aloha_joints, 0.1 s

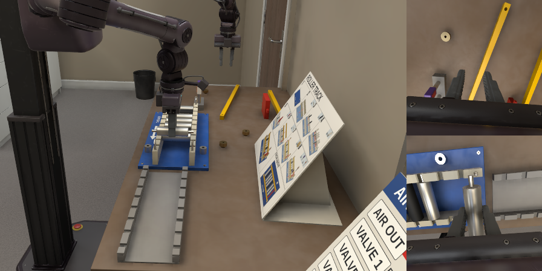R joints 95 59 -112 116 -73 -6 -35, 404 -252 104, 0 0 -100, 0 -100 0, 27. L joints 105 42 -130 63 -68 23 22, 584 397 144, 0 0 -100, 100 0 0, 32. Torso joints 829. Base. Camera 492 -1306 573, 0 91 -42, 100 1 3
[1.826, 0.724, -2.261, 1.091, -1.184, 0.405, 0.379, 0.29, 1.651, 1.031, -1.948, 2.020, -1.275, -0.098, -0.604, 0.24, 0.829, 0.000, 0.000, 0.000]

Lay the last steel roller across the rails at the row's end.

[1.826, 0.725, -2.261, 1.091, -1.184, 0.405, 0.379, 0.29, 1.587, 0.888, -1.929, 1.989, -1.247, -0.130, -0.494, 0.00, 0.829, 0.000, 0.000, 0.000]
